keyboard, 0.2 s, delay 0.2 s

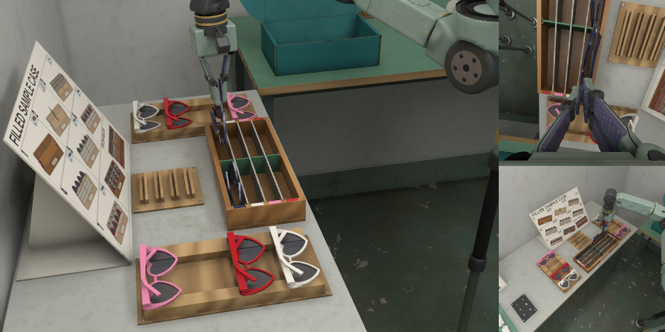R -82 550 1185, 4 100 -5, -95 2 -31, 4. Base. Camera 693, -2 52 85, 100 3 0

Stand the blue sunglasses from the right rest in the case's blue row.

> f15 x4
